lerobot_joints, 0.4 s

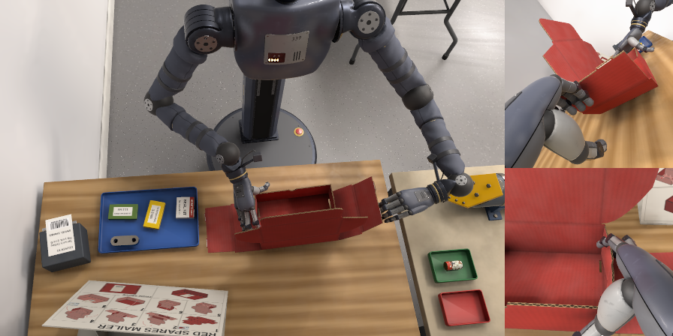R joints 3 33 -33 118 8 -48 80, 482 -90 46, 23 64 -73, 95 -29 4, 96, tips 15 -36 106, 25 129 108, 2 133 107, -13 130 104, -30 124 84. L joints 31 39 -15 65 113 -86 -86, 544 265 108, 9 -58 -81, -13 80 -58, 53, tips 15 -13 124, 21 -81 125, 4 -81 125, -12 -82 122, -28 -83 109. Torso joints 699. Base. Camera 924 -246 1383, -40 9 -91, 14 99 4
{"right_j1.pos": 3.0, "right_j2.pos": 32.6, "right_j3.pos": -33.3, "right_j4.pos": 118.1, "right_j5.pos": 8.3, "right_j6.pos": -47.7, "right_j7.pos": 79.9, "right_grip.pos": 100, "right_thumb_x.pos": 15.0, "right_thumb_y.pos": -36.2, "right_thumb_z.pos": 106.4, "right_index_x.pos": 24.8, "right_index_y.pos": 129.3, "right_index_z.pos": 107.5, "right_middle_x.pos": 1.5, "right_middle_y.pos": 132.9, "right_middle_z.pos": 106.5, "right_ring_x.pos": -12.7, "right_ring_y.pos": 130.5, "right_ring_z.pos": 104.5, "right_little_x.pos": -30.4, "right_little_y.pos": 124.4, "right_little_z.pos": 84.2, "left_j1.pos": 31.0, "left_j2.pos": 38.8, "left_j3.pos": -15.3, "left_j4.pos": 65.3, "left_j5.pos": 113.4, "left_j6.pos": -86.1, "left_j7.pos": -85.8, "left_grip.pos": 55, "left_thumb_x.pos": 15.2, "left_thumb_y.pos": -12.6, "left_thumb_z.pos": 124.0, "left_index_x.pos": 21.0, "left_index_y.pos": -80.7, "left_index_z.pos": 125.5, "left_middle_x.pos": 4.3, "left_middle_y.pos": -80.9, "left_middle_z.pos": 125.4, "left_ring_x.pos": -12.5, "left_ring_y.pos": -81.7, "left_ring_z.pos": 121.8, "left_little_x.pos": -27.7, "left_little_y.pos": -83.5, "left_little_z.pos": 109.4, "t1.pos": 698.6, "forward.pos": 0.0, "left.pos": 0.0, "turn_left.pos": 0.0}

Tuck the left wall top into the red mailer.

{"right_j1.pos": 4.3, "right_j2.pos": 33.1, "right_j3.pos": -34.4, "right_j4.pos": 116.0, "right_j5.pos": 13.2, "right_j6.pos": -47.0, "right_j7.pos": 79.5, "right_grip.pos": 100, "right_thumb_x.pos": 15.0, "right_thumb_y.pos": -35.2, "right_thumb_z.pos": 106.4, "right_index_x.pos": -0.3, "right_index_y.pos": 132.3, "right_index_z.pos": 99.5, "right_middle_x.pos": 19.4, "right_middle_y.pos": 99.3, "right_middle_z.pos": 115.6, "right_ring_x.pos": -12.6, "right_ring_y.pos": 130.6, "right_ring_z.pos": 104.4, "right_little_x.pos": -30.3, "right_little_y.pos": 125.0, "right_little_z.pos": 83.7, "left_j1.pos": 31.5, "left_j2.pos": 34.8, "left_j3.pos": -16.6, "left_j4.pos": 65.0, "left_j5.pos": 112.6, "left_j6.pos": -85.8, "left_j7.pos": -86.6, "left_grip.pos": 56, "left_thumb_x.pos": 15.3, "left_thumb_y.pos": -12.3, "left_thumb_z.pos": 124.0, "left_index_x.pos": 21.0, "left_index_y.pos": -81.0, "left_index_z.pos": 125.5, "left_middle_x.pos": 4.3, "left_middle_y.pos": -80.5, "left_middle_z.pos": 125.3, "left_ring_x.pos": -12.5, "left_ring_y.pos": -81.5, "left_ring_z.pos": 121.8, "left_little_x.pos": -27.3, "left_little_y.pos": -83.1, "left_little_z.pos": 109.6, "t1.pos": 698.1, "forward.pos": 0.0, "left.pos": 0.0, "turn_left.pos": 0.0}
